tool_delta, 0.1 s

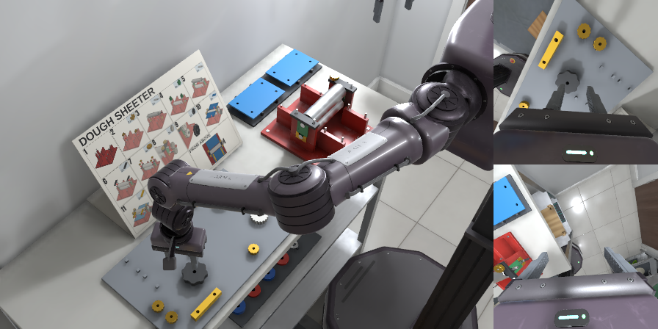R 430 989 1392, 1 100 0, 86 -1 51, 110. L -146 1122 631, 1 100 0, -99 1 17, 42. Base. Camera 1206, 0 77 63, 100 0 0

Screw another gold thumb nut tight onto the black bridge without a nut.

R500500500 L543521510499500460500 B500500500
